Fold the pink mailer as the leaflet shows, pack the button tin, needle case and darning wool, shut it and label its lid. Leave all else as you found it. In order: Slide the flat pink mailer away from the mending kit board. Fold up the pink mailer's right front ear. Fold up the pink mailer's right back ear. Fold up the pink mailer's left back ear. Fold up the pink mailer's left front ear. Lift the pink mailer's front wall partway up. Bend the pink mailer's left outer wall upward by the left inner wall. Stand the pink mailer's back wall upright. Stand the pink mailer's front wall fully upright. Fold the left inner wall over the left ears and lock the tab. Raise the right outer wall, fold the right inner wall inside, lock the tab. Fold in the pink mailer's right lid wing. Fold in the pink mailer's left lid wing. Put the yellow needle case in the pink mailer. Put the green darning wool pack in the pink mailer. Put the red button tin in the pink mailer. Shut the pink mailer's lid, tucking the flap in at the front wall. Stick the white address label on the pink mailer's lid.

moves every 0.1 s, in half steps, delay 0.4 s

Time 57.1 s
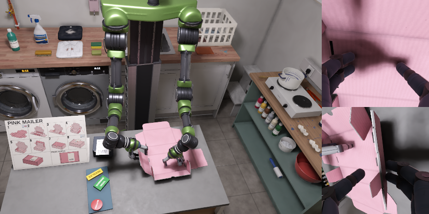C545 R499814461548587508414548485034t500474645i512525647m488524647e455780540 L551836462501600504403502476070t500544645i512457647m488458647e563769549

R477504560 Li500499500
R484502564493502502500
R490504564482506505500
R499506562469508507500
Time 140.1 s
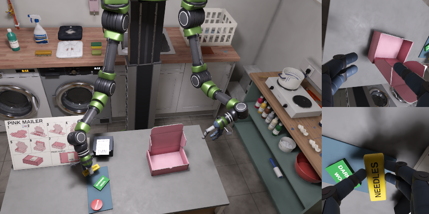C545 R425820435501600501439500579027t500477645i512522647m488522646e440745529 L596779473458590485419456461061t500540646i512462647m488462647e587742560

hold
R490490505
hold
hold
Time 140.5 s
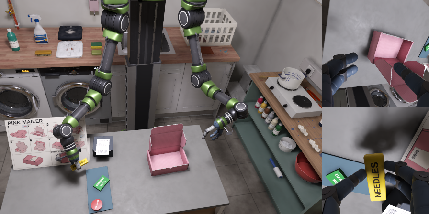C545 R410811437503600502440501580027t500477645i512522647m488522646e434743528 L596778473458590485419456461061t500540646i512462647m488462647e587742560

hold
R500498503 B499499502
B498498507
B495495515
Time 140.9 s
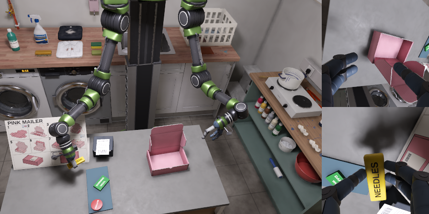C545 R408810437503600502440500580027t500477645i512522647m488522646e434743527 L596779473458590485419456461061t500540646i512462647m488462647e587742560

B492493524
B490490532
B488488539
B485485546
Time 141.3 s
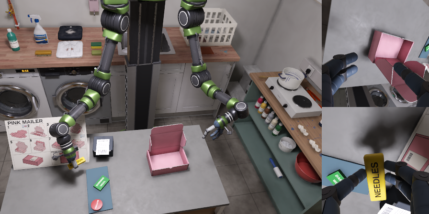C545 R411810436503600502439500579027t500477645i512522647m488522646e434743527 L598779475458590484420456459061t500540646i512462647m488462647e586742563

B483483553
B482480559
B480479565
B478477570
